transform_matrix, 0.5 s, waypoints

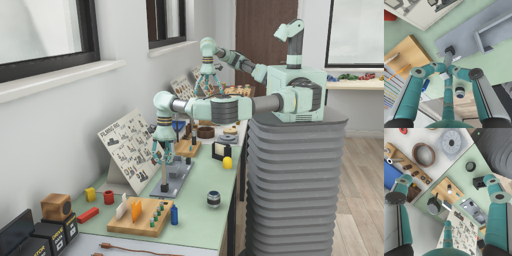R 367 -370 318, 0 0 -100, 0 100 0, 142, tips 0 -82 147, 71 41 147, -71 41 147. L 604 187 142, 5 12 -99, -28 -95 -13, 9, tips 0 8 145, 13 -6 145, -13 -6 145. Base. Camera 553 1430 670, -5 -95 -30, -100 6 -2
right matrix: -1.000 0.000 0.005 0.367 0.000 1.000 0.003 -0.370 -0.005 0.003 -1.000 0.318; gripper: 0.142; thumb: 0.000 -0.082 0.147; index: 0.071 0.041 0.147; middle: -0.071 0.041 0.147
left matrix: 0.957 -0.284 0.054 0.604 -0.288 -0.951 0.115 0.187 0.018 -0.126 -0.992 0.142; gripper: 0.009; thumb: 0.000 0.008 0.145; index: 0.013 -0.006 0.145; middle: -0.013 -0.006 0.145
base: 0.000 0.000 0.000

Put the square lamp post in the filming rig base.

right matrix: -1.000 0.000 0.004 0.367 0.000 1.000 0.003 -0.370 -0.004 0.003 -1.000 0.318
left matrix: 0.957 -0.284 0.054 0.605 -0.288 -0.951 0.115 0.187 0.019 -0.126 -0.992 0.136; gripper: 0.000; thumb: 0.000 0.003 0.142; index: -0.004 -0.001 0.136; middle: 0.003 -0.001 0.137
